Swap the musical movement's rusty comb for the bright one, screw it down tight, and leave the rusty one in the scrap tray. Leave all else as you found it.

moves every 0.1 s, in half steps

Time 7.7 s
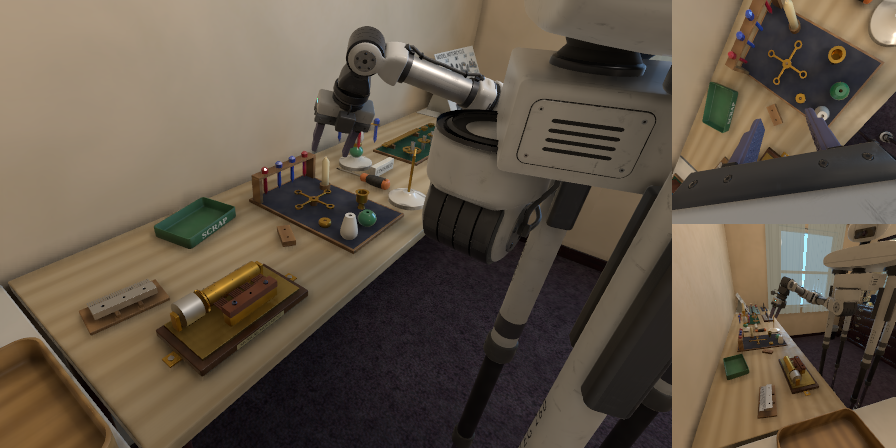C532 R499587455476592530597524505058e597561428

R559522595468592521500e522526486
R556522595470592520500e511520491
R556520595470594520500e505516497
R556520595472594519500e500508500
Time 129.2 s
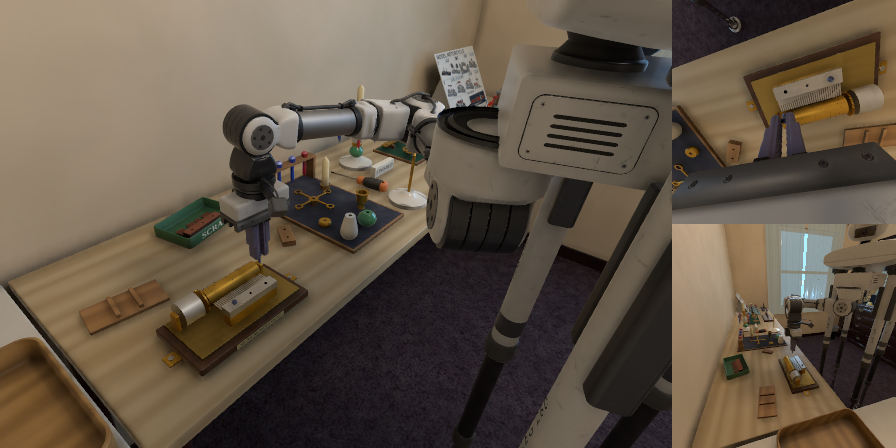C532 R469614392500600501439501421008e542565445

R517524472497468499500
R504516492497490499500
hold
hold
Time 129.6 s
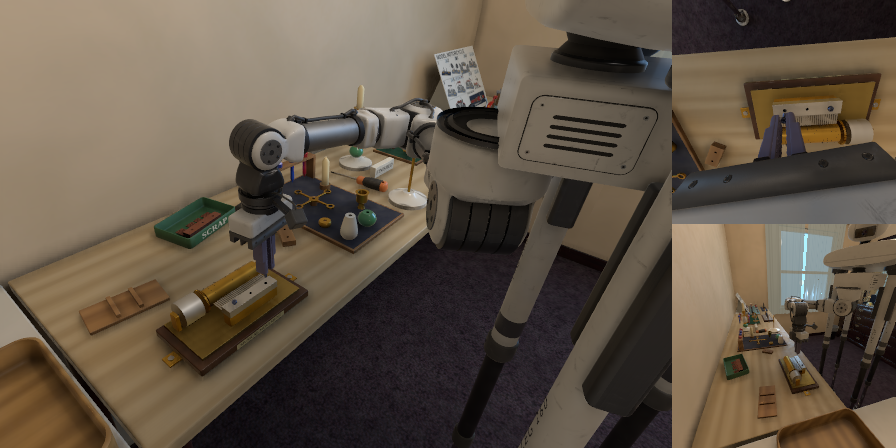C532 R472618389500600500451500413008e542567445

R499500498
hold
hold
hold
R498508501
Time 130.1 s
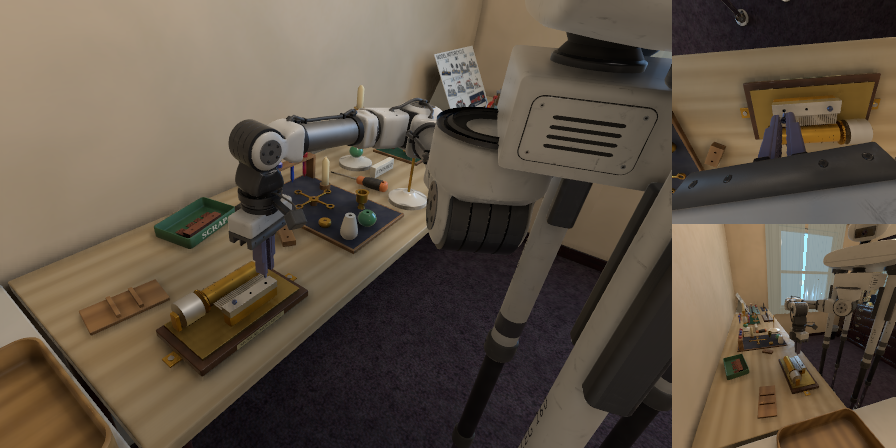C532 R472618389500600500451500413008e541567445

R498516501
R498518501
R500514500
R500512500
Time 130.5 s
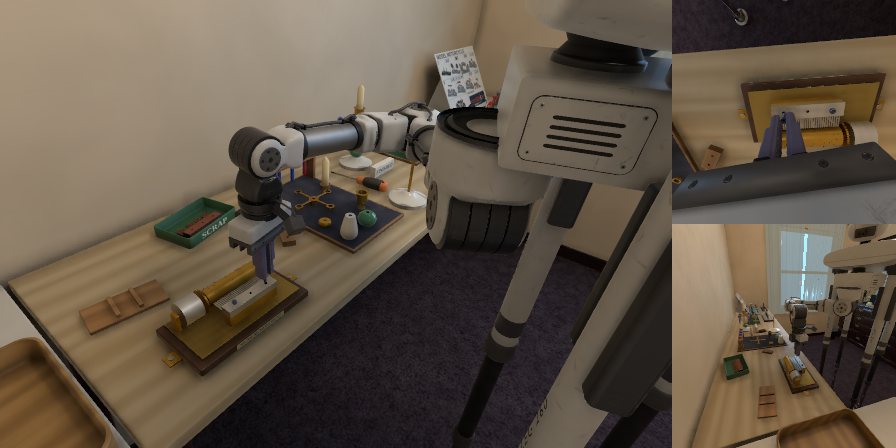C532 R471621389500600500451500413008e542569445

R500510500
hold
hold
hold
R500506500
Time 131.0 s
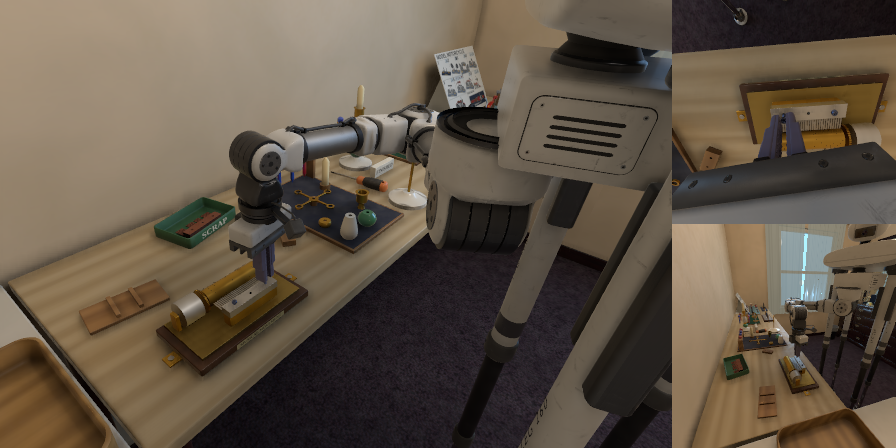C532 R471622389500600500451500413008e542570445

R500512500
R501516502
R500514500500508500500
R502508499500546500500
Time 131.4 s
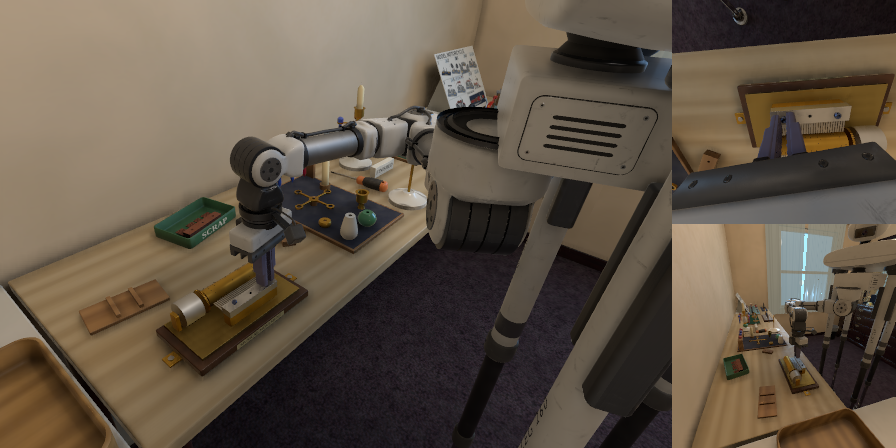C532 R471625389500600500449500414008e542571445

R500504500502588499500e499502503
R500504500502612499500
R502504499500618500500
R502504499500620500500
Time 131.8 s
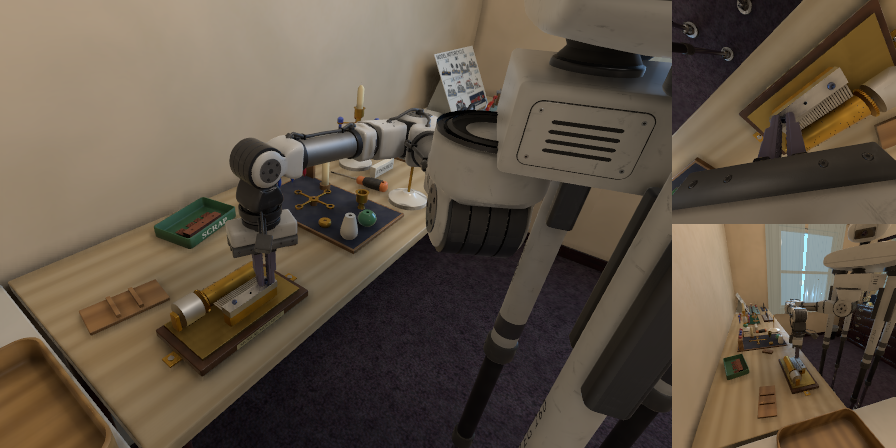C532 R471625389500600500406500467008e542573445

R502504499500620500500
R502504499500618500500e498512497
R502504499500618500500
R502504499500618500500
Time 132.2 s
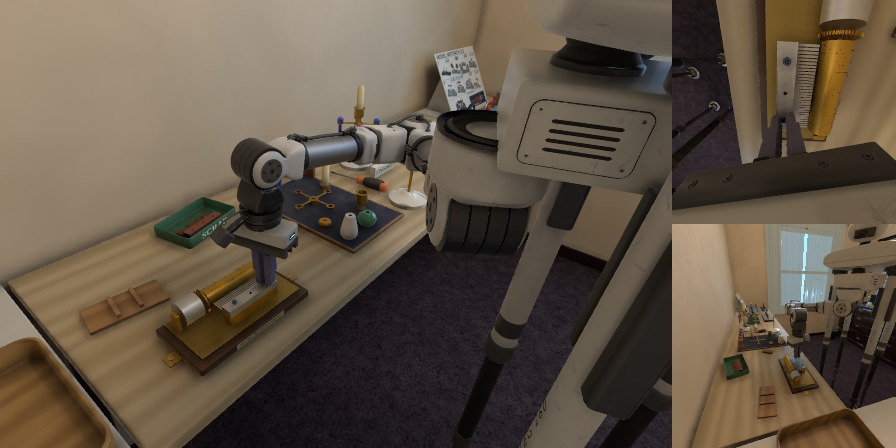C532 R471625389500600500412500548008e542575445

R502504499500620500500e498514497
R501504497500620500500
R501504497500618500500e499488503
R501504497500618500500e498472504
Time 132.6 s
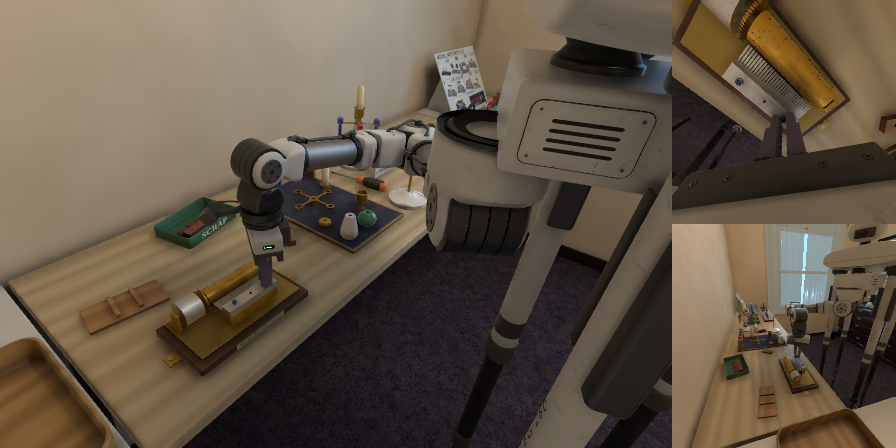C532 R471625389500600501477499597008e541577444

R499504498500618500500
R499504498498618501500e499502498
R499504498498620501500
R499504498498620501500
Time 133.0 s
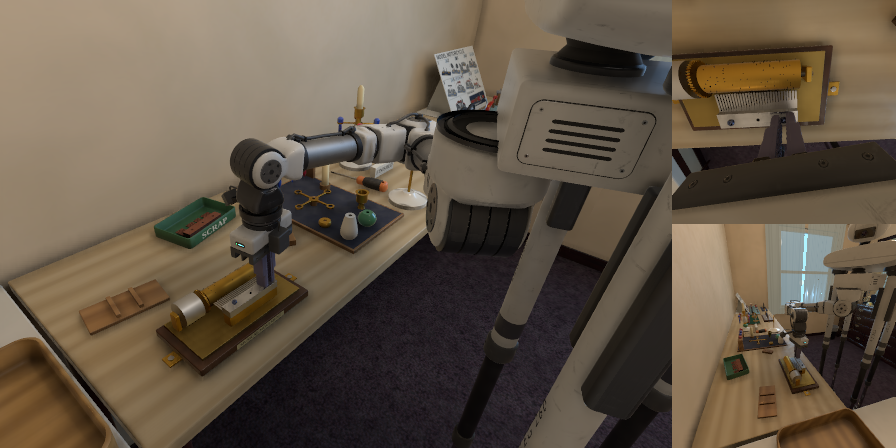C532 R471625389500600501557499582008e541575445

R499504498500618500500
R499504498500618500500e499512498
R499504498500618500500e500502500
R497504499501620502500e501474504
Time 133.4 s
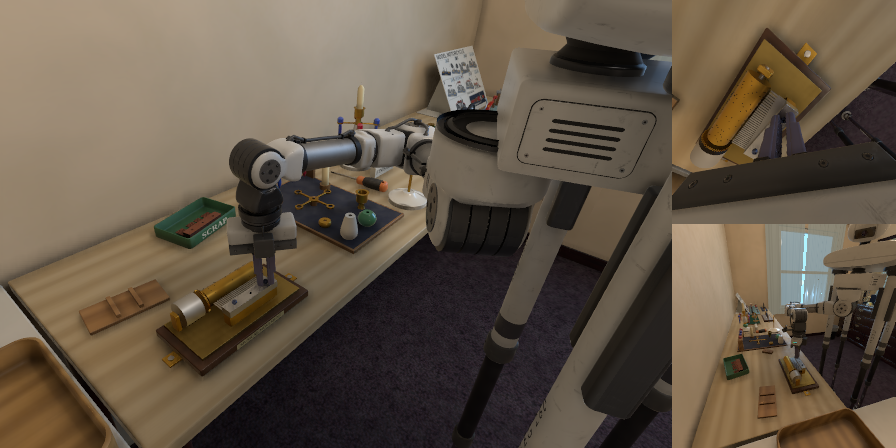C532 R471625389501600500599499513008e541577444

R498504501501612502500
R498504501498572501500e502494499
R500504500498530501500
hold
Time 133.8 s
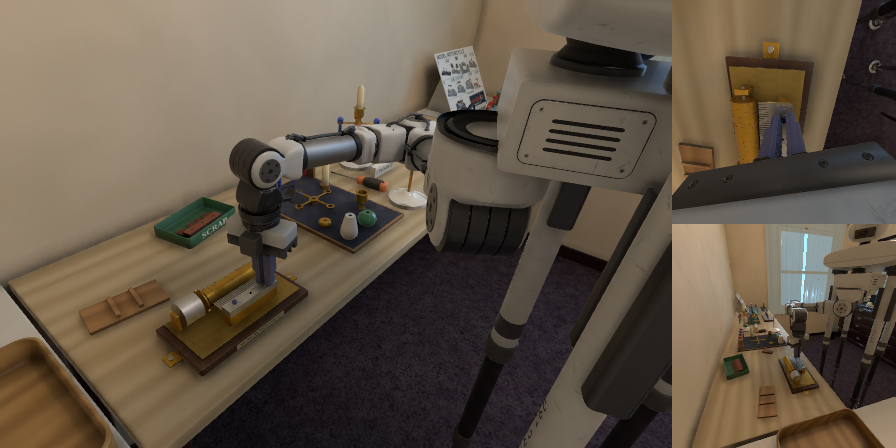C532 R471625389500600500592500462008e542575445

hold
R500504500500500500516
hold
hold
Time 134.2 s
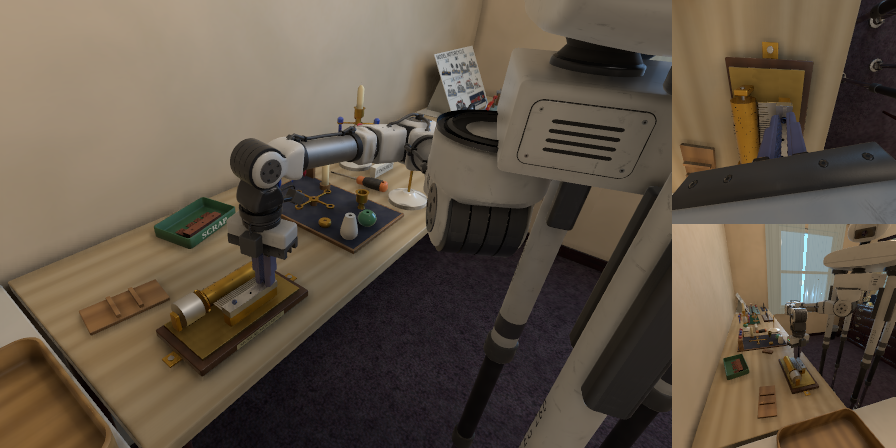C532 R471625389500600500592500461016e542575445

hold
hold
hold
R499478498500500500534
R501458504500502500500
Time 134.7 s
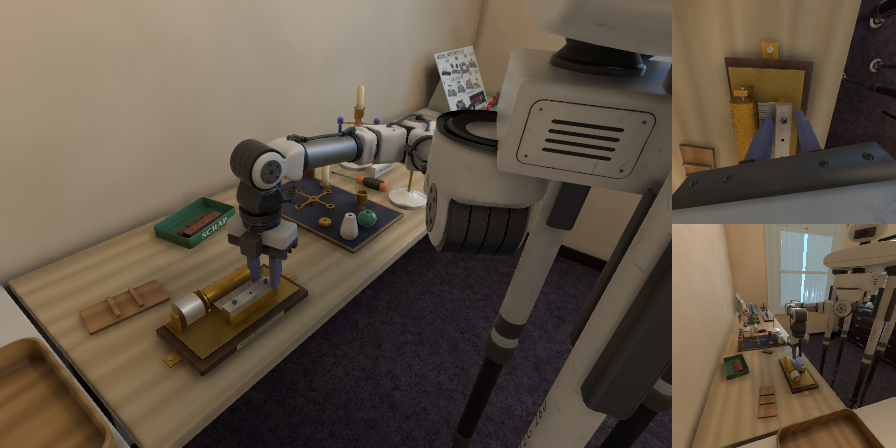C532 R471624389500600500592500461038e541574445

R516448530501512502500
R531454561501524502500e576452502
R542466585501534502500e603440496
R547482596501538502500e612458488
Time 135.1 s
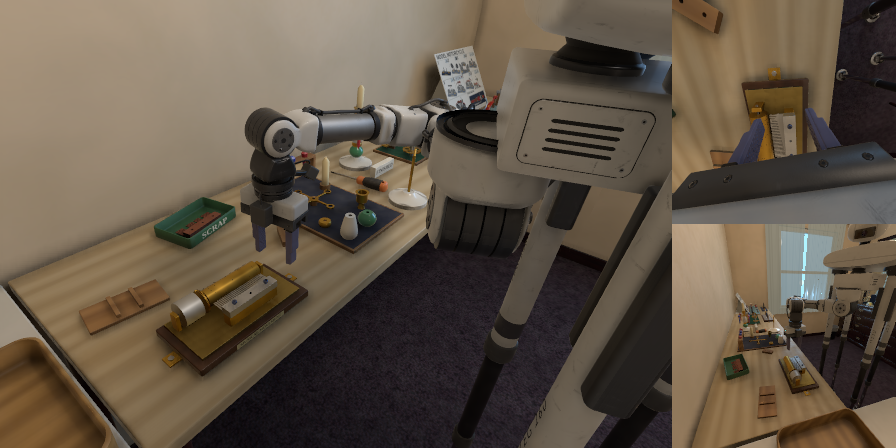C532 R477615399499600501585501448058e554566445

R551494601501538502500
R552498602502538503500
R552498602502538503500
R551500601502538503500e584502468
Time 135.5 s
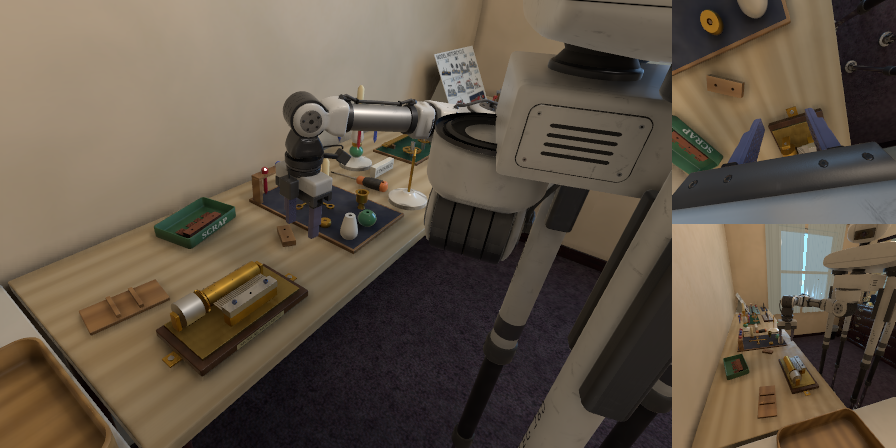C532 R487614420497600502568503427058e576566439

R551502601499538503500
R551502601499538503500
R551502601501538504500
R551498601502538503500e547500473
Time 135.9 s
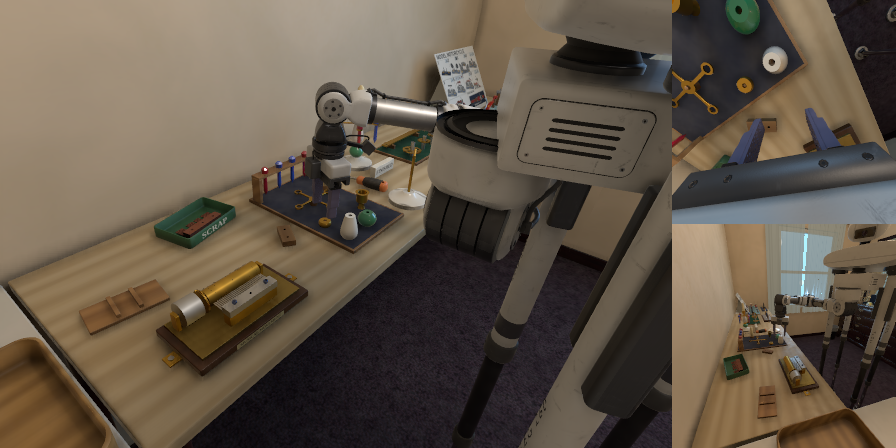C532 R497614441495600503545505411058e589567433

R551498601502538503500e538496477
R551498601499538503500e527500482
R551500601499538503500e522500486
R551500601501538504500
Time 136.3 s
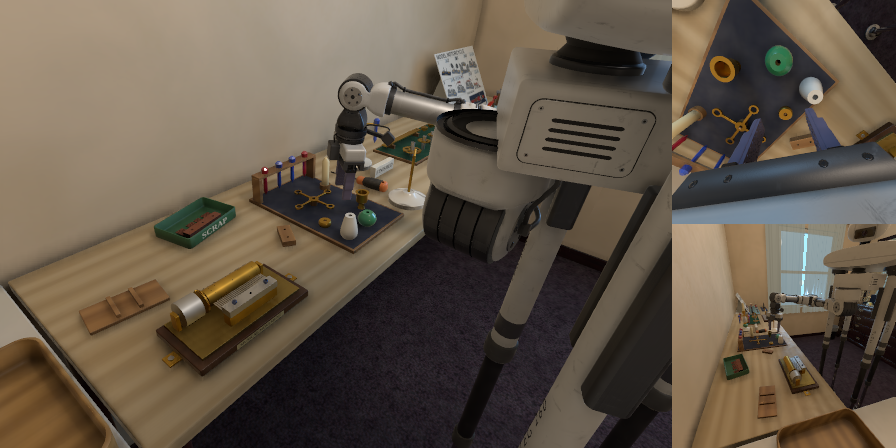C532 R508614462494600504520505402058e595567429

R551500601501538504500
R551498601501538504500e505498497
R551500601501538504500
R550500599501538504500
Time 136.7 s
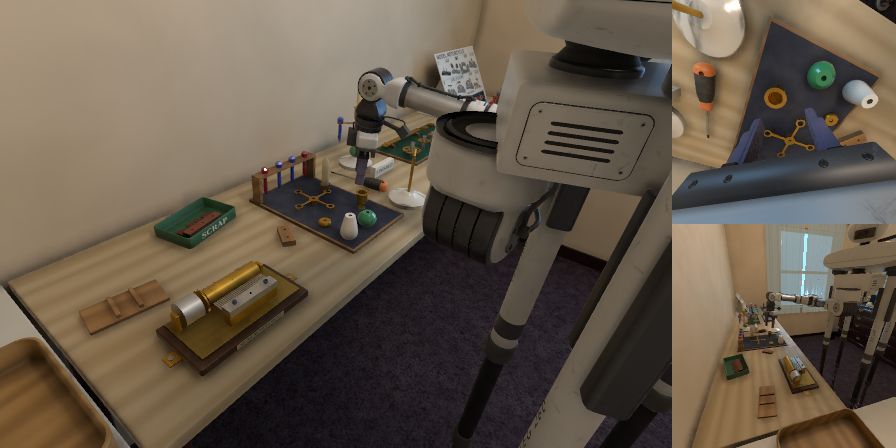C532 R518614483492600505492505400058e596567428

R548500600499538506500
R548504600499538506500
R547516599499540506500
R545532593499540503500
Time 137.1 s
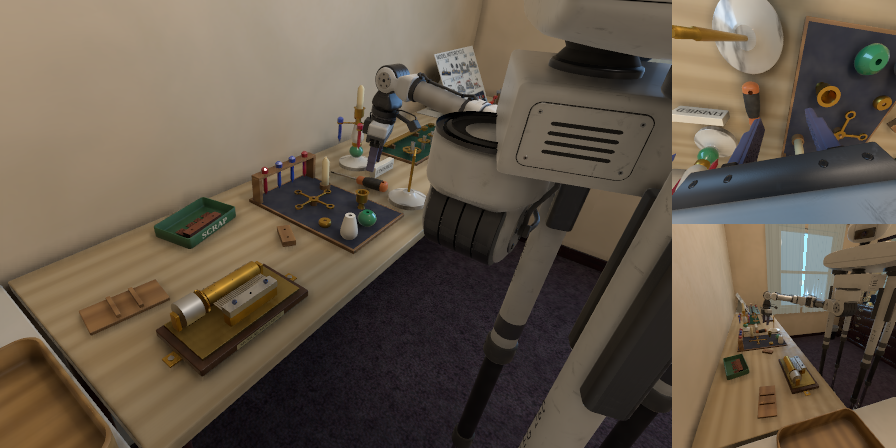C532 R529615503489599506465502406058e592569431

R538550578499536503500
R530560562499530503500
R517554537499520503500
R507540517501510502500
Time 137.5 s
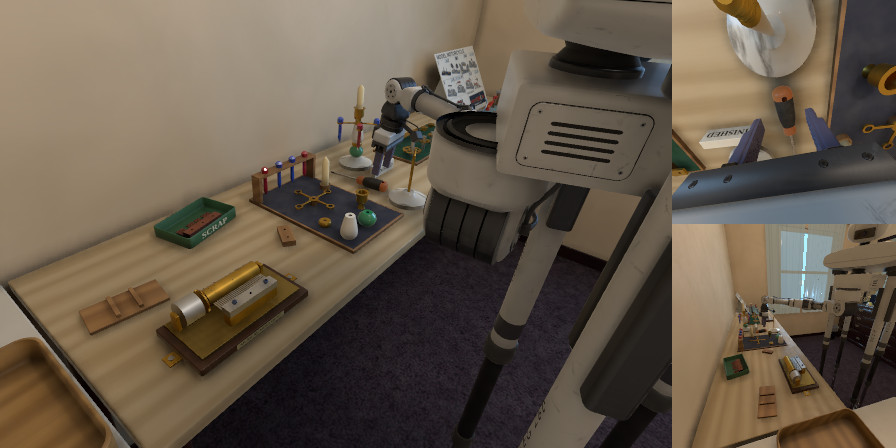C532 R535626516489599507446500416058e586574434

R501522504
hold
hold
hold
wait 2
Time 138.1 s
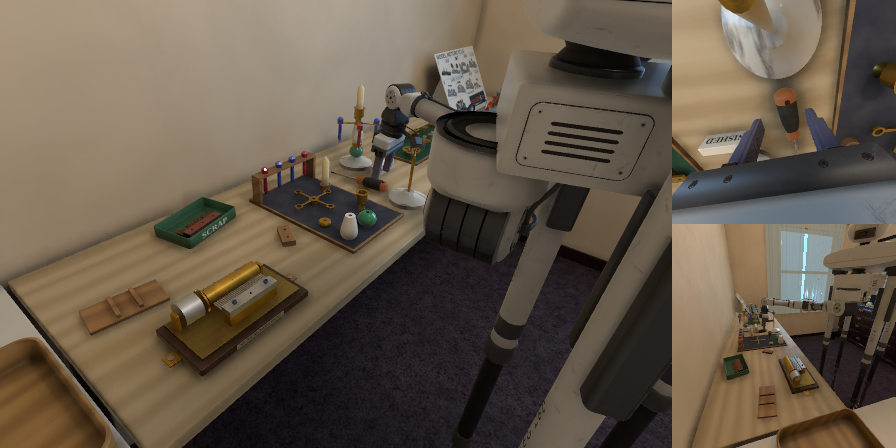C532 R536628517489599508444500417058e586576434

hold
R497514495500502500490e503500498
R496528491
R497540492500502500500
R499544496500502500500
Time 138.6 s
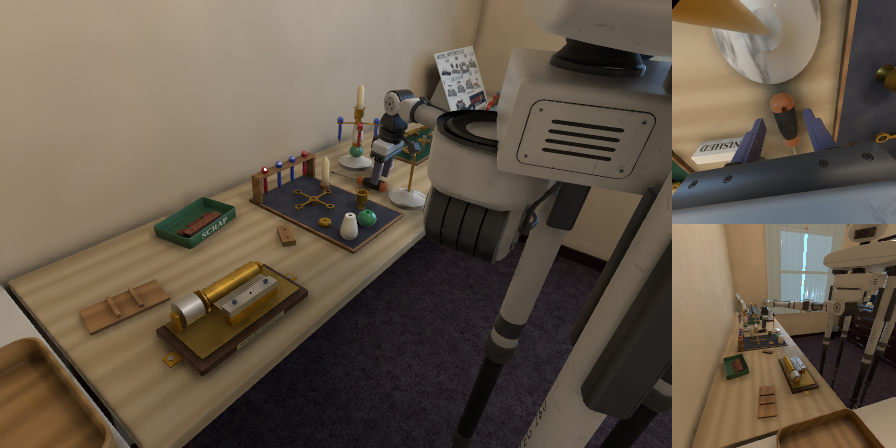C532 R535633515489599508444500417048e587578433

R499538498
R500528500
hold
R500504500
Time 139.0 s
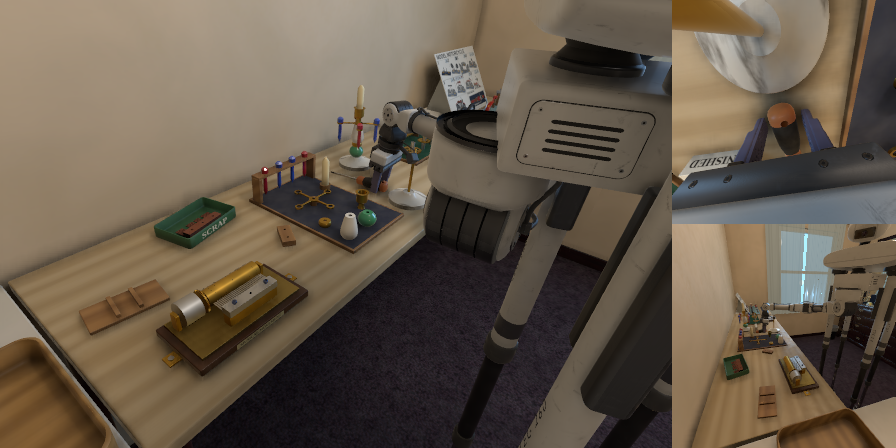C532 R535639515489599508443500418048e587581432

hold
hold
R500500500500500500460
R500500500500500500460
R500500500500500500460
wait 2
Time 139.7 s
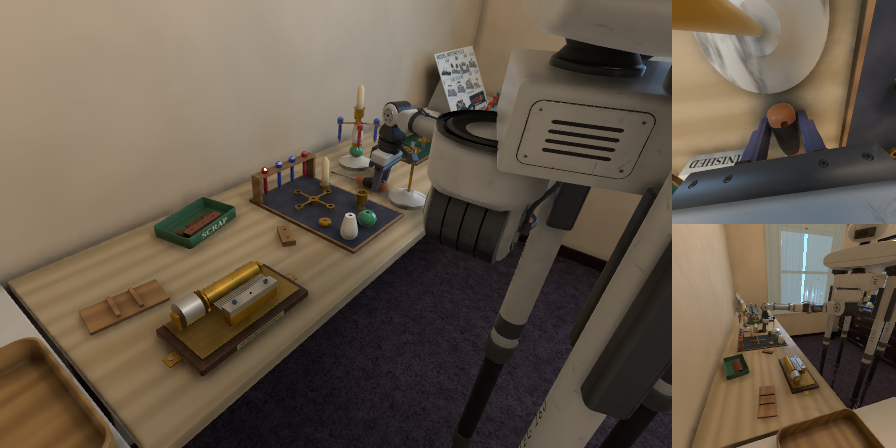C532 R535639515489599508443500418033e587581432

R500500500500500500463
hold
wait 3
R500478500
R499454498499498498500e502474503
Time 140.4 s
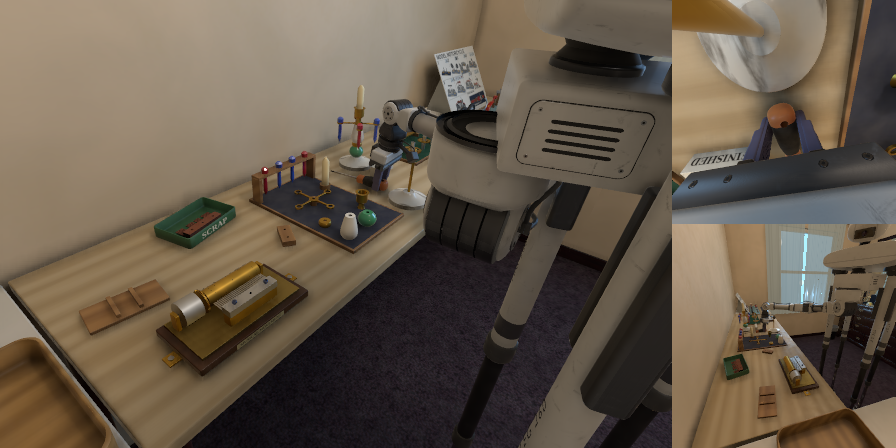C532 R535637515489599508443500418033e587581432

R501428497493490490500e487448516
R502414496487480480500e464430529
R504410495482468466500e439420538
R506416494479460454500
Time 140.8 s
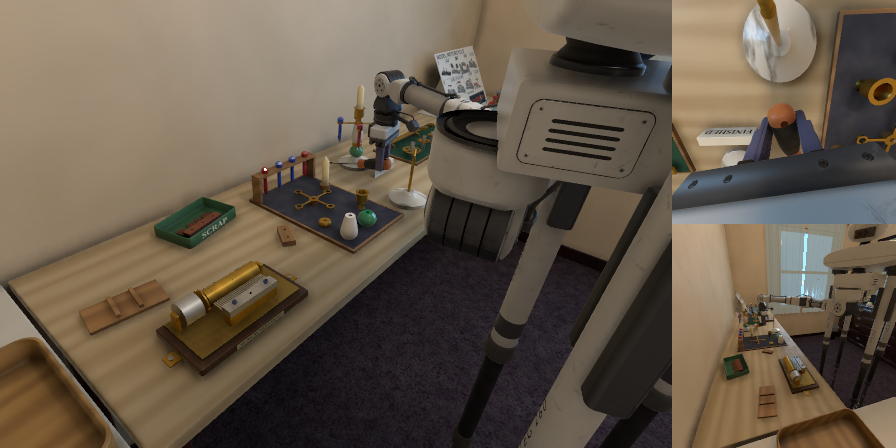C532 R536620514506600498458500409033e580568437

R507418493480456448500
R508418494483456446500e424430520
R508418494489456447500e436418512
R507422496493456447500e447408500
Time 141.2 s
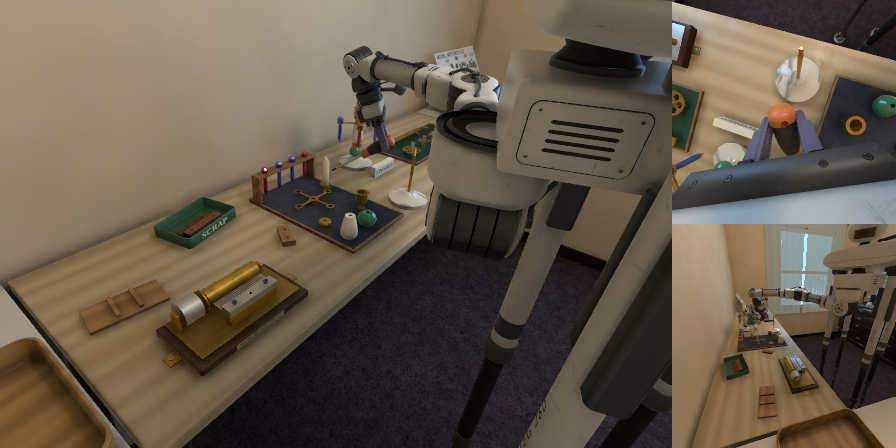C532 R537603513544590495488501401033e565553442

R508438497499450452500e474422493
R508458502501442458500e501444487
R508472504504438463500e525458483
R504476507509436467500
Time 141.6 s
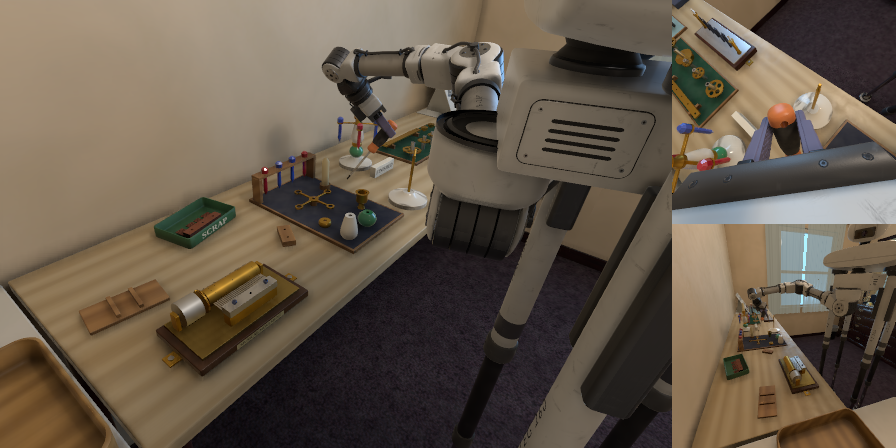C532 R539595514566573521530500405033e564539440

R503478505512438471500
R503480505514438474500
R503482505518440476500e564480469
R503482505519440478500e574498470
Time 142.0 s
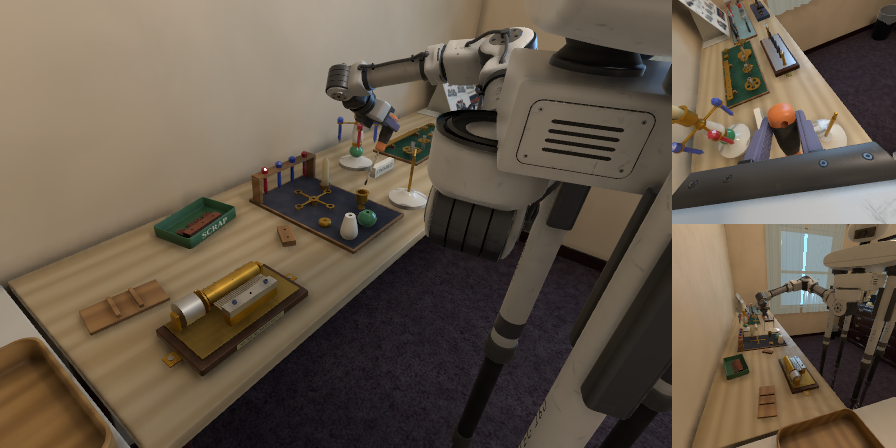C532 R540591514561556557568500427033e574532434

R502482506521442481500e583518469
R502482506525446481500e583524466
R502496503533458478500e554520476
R499512503539472476500
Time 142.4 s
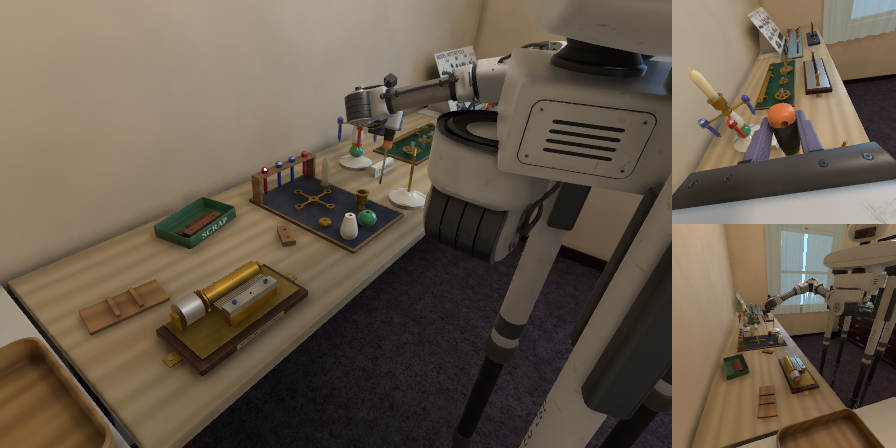C532 R540589515543534584589500454033e589536428

R499528503537486480500
R498534501530494487500
R500534500517500493500
R500528500508500497500e489518512
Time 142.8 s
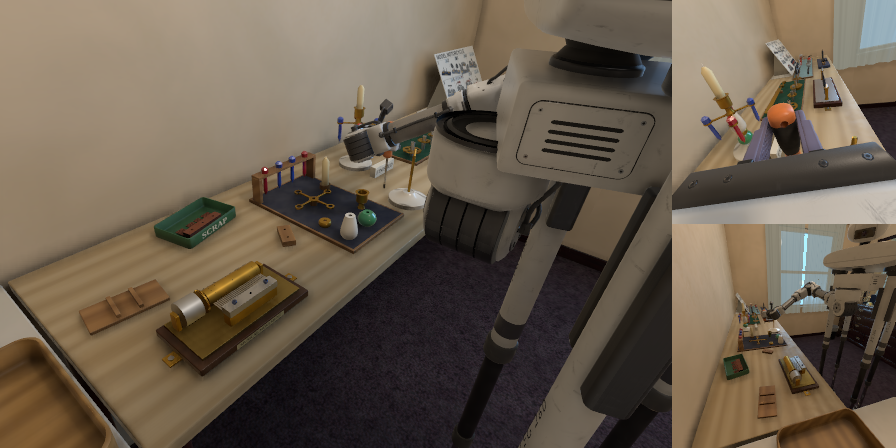C532 R540595515542515590591500458033e588543431

R500518500
hold
hold
hold
R492506484500500500500
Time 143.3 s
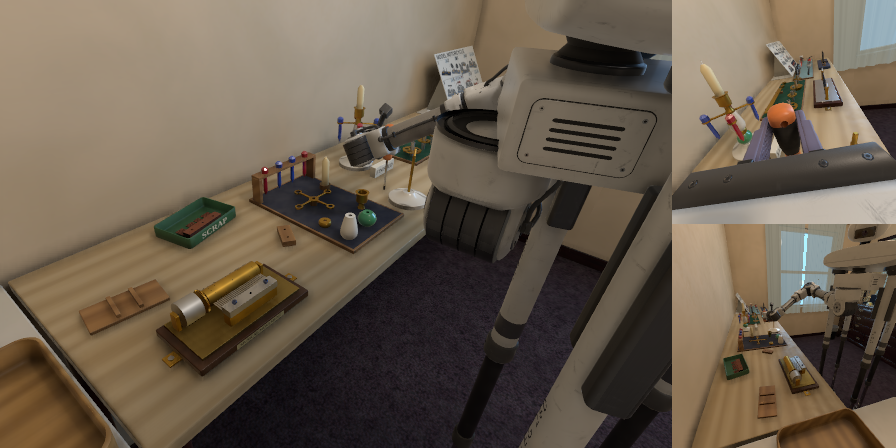C532 R540596515541514590591500458033e587543432

R485510467
R479516454489500505500
R482520455473502511500e512496492
R485522464462502516500e517486486
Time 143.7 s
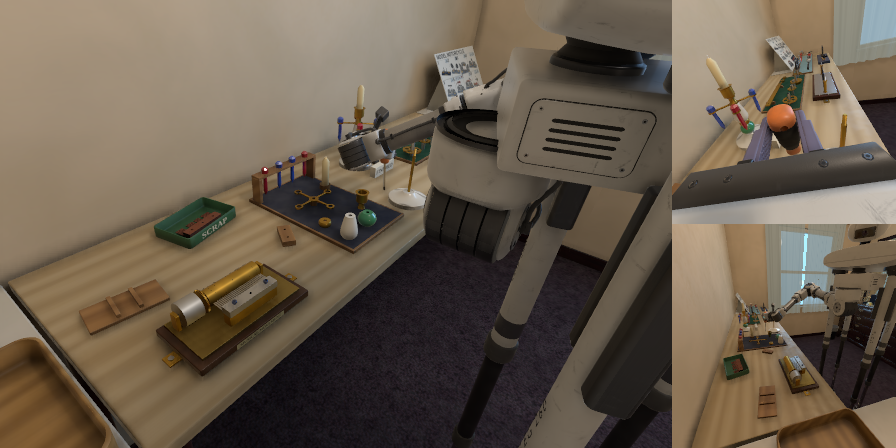C532 R536598508541520589591501458033e588544431

R491520475456500517500e524486482
R496516486455500518500e525488481
R498514489455500518500e524490482
R496514493454500521500e520494484
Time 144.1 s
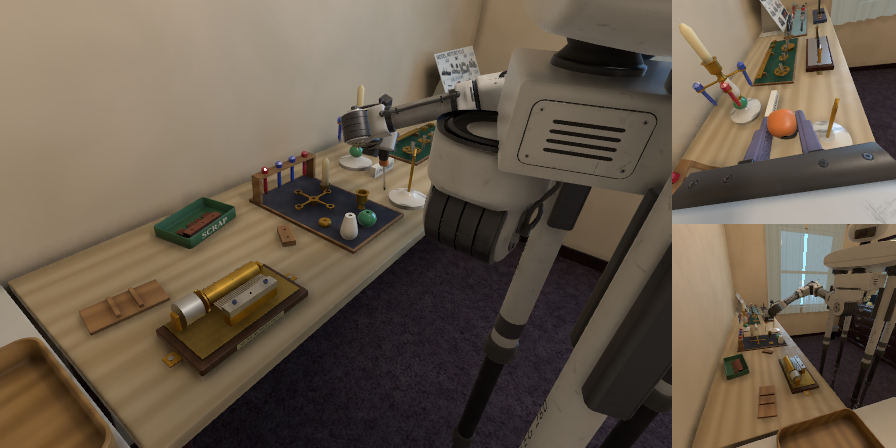C532 R534600504537549579591499458032e592541428

R496512493455500523500
R497510495455500523500
R497510495455498523500
R497508495455498523500e511508495
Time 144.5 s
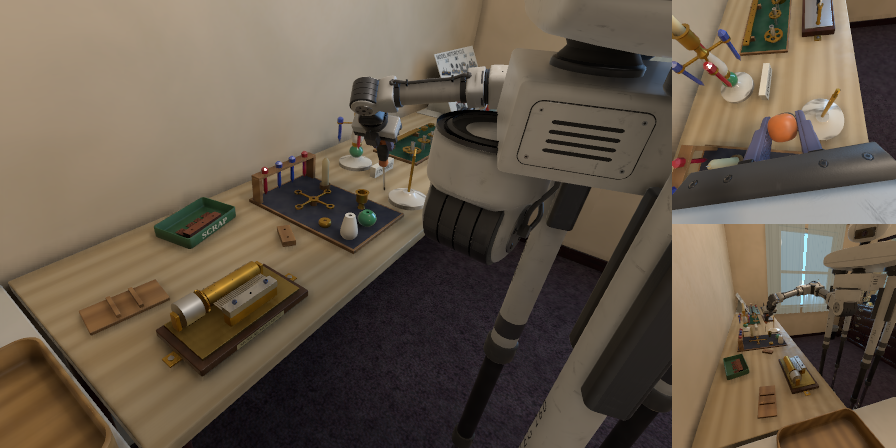C532 R534601503529574560591499458032e595542426

R497508495457500522500
R498506497458500521500
R497506495462500518500
R496506498470498516500
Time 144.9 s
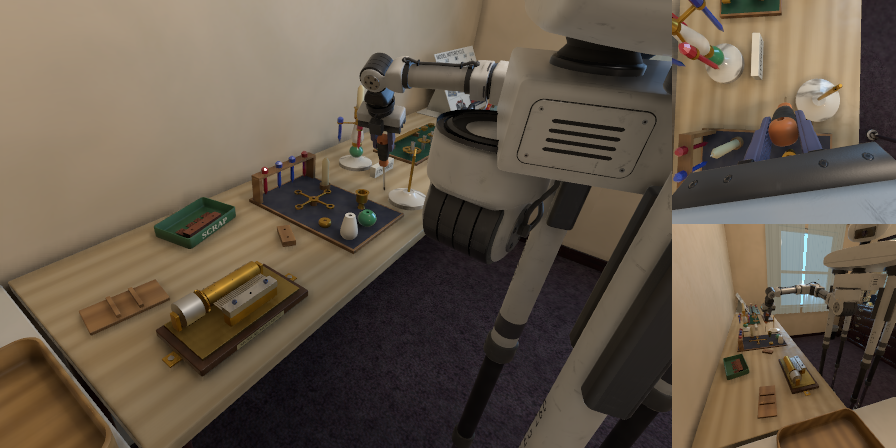C532 R534602502518591538591500458032e595544427

R496504498479498512500
R496504498
R496504498493500504500
hold
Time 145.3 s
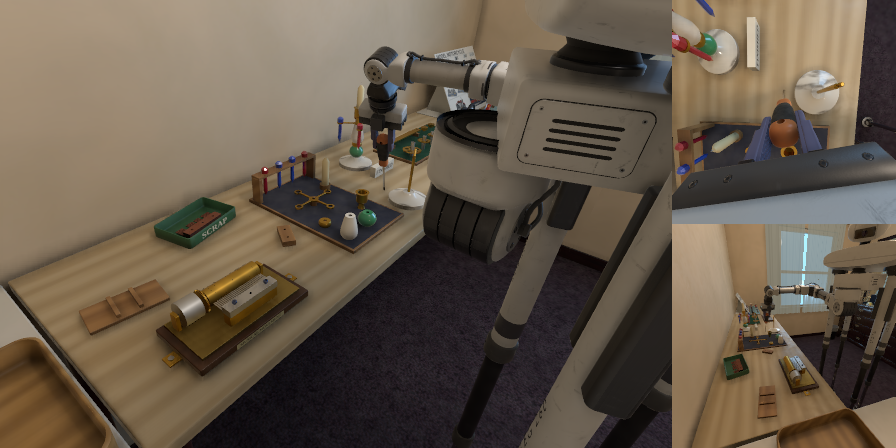C532 R534602502515594530591499458031e595546427

R499504498
hold
hold
hold
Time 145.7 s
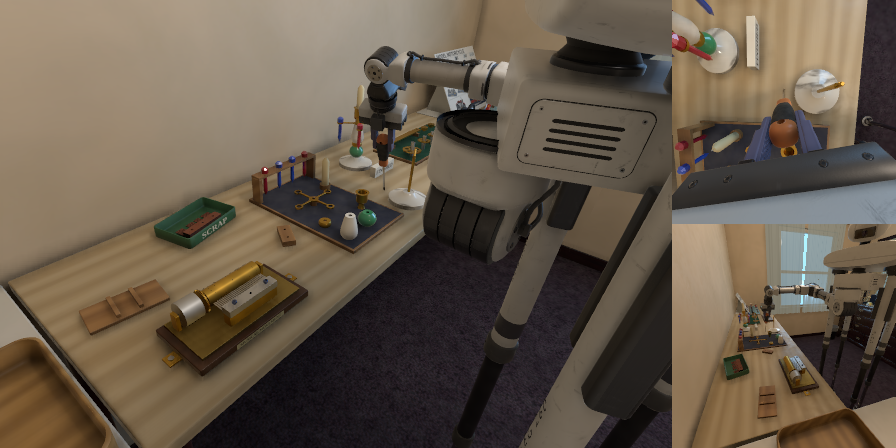C532 R534602502514594530591500458031e595546427

R499484498e497488499
R498460497498496501500e497472495
R494428492495478496500
R492408481491454489500
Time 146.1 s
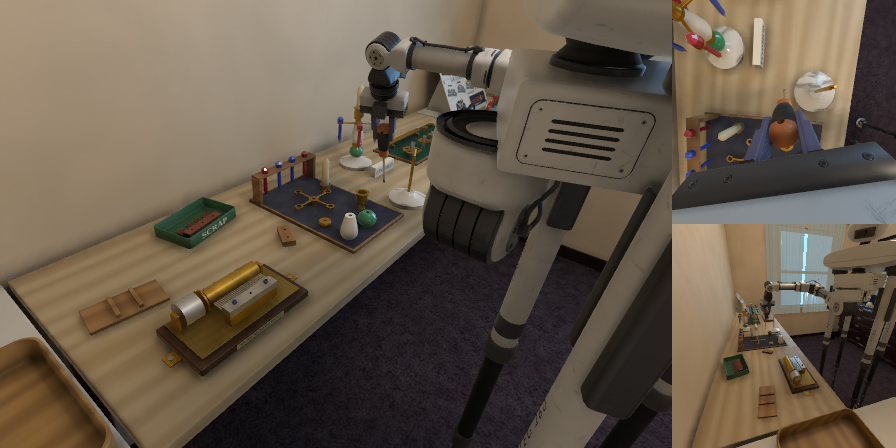C532 R533592501513595528595497468031e594541427

R486400471486430483500
R479406458486416478500e494454487
R469432439484406477500e496458486
R460462423483404478500e502476489
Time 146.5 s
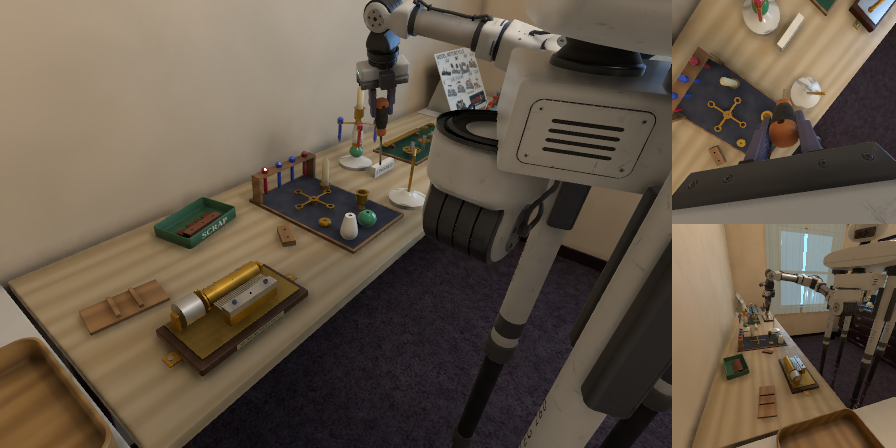C532 R528576491511596525594482528031e594533424

R455486415484406480500e503492493
R451494412485408481500e502500499
R450498411485408481500e497500502
R450498411484408484500e494502506
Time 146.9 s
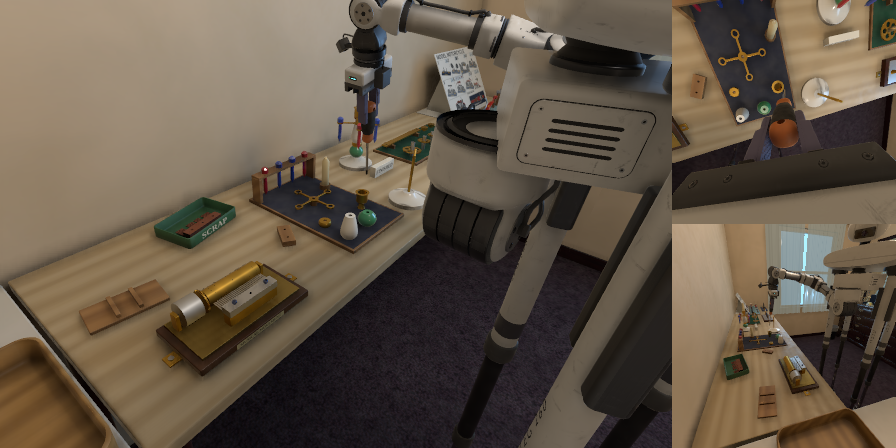C532 R518574473509597521554478581031e594532423

R450498411484408484500e489504509
R451498412486408486500e486510514
R449498414487406487500e481512518
R449498414488406489500e476512521
